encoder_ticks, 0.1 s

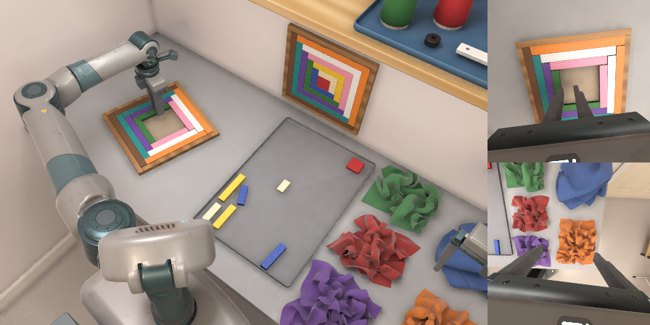R joints 109 58 -86 112 -73 104 -124, 520 -333 282, 0 0 -100, 0 -100 0, 128. L joints 82 82 -88 83 89 -84 -9, 500 687 60, 0 0 -100, -18 -98 0, 26. Torso joints 630. Camera -31 -240 1172, 42 41 -81, 70 -72 -1
3286,2708,1066,3320,1216,3235,640,128,2980,2981,1052,2993,3065,1090,1942,26,630

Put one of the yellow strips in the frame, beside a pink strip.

3286,2708,1066,3320,1216,3235,639,128,2974,2989,1067,3150,3052,1078,2131,26,630
